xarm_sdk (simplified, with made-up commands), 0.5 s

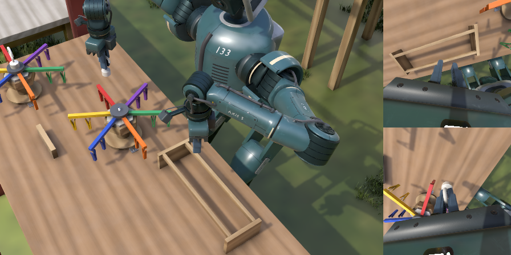R 378 -233 946, 0 0 -100, -83 -56 0, 6. L 344 242 972, 0 0 -100, -52 -85 0, 22. Base. Camera 809 874 1892, -39 -55 -74, -82 57 1
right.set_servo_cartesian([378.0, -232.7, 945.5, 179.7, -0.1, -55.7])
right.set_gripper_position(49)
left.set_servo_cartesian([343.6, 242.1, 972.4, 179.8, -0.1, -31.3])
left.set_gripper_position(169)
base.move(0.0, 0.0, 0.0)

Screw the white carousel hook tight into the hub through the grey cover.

right.set_servo_cartesian([413.5, -102.4, 970.2, 180.0, 0.2, -38.2])
right.set_gripper_position(3)
left.set_servo_cartesian([343.6, 242.2, 972.2, 179.8, -0.1, -31.3])
base.move(-0.2, 0.1, 0.0)
